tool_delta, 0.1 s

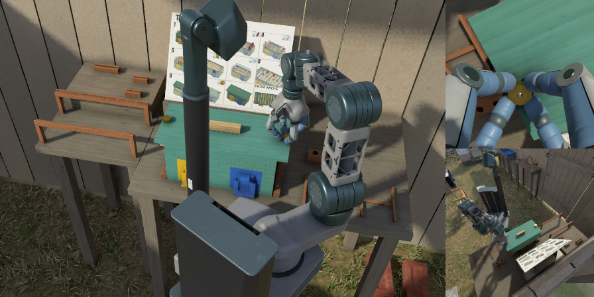R 216 1032 1102, 0 100 0, -20 0 98, 21, tips 0 -19 156, 20 0 156, 0 21 156, -20 0 156. Base. Camera 1223, 1 70 71, 100 -2 0

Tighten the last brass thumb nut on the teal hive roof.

R497500500500500558485t500514493i479500488m500476487r524500487 B500500500
